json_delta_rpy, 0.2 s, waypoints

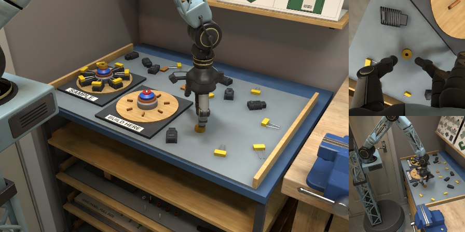R 530 -364 71, 0 0 -100, 85 53 0, 44, tips 0 -36 176, 30 123 158, 0 31 178, -30 119 162. Camera -413 -760 718, 75 39 -54, 46 -89 0

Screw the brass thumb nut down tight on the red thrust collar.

{"arm": {"position": {"x": 0.1, "y": 0.2, "z": 0.0}, "grip": 0.30, "thumb": {"thumb_x": 0.0, "thumb_y": 1.0, "thumb_z": 0.0}, "index": {"index_x": 0.0, "index_y": 1.7, "index_z": -1.6}, "middle": {"middle_x": 0.0, "middle_y": 2.1, "middle_z": 0.3}, "ring": {"ring_x": 0.0, "ring_y": 3.6, "ring_z": -3.5}}}
